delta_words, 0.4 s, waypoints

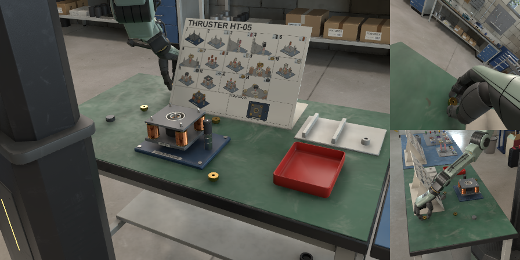R -107 538 1369, 0 100 0, 57 0 82, 17, tips 20 37 148, 31 73 150, 8 73 150, -13 49 72. Base. Camera 565, -2 47 88, 100 5 0

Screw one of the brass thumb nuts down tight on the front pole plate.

R left 3 up 35 near 9 tipnear 2 ccw 17 tipright 3 close 14t502509498i499495498m500496498r500501497 B501500500
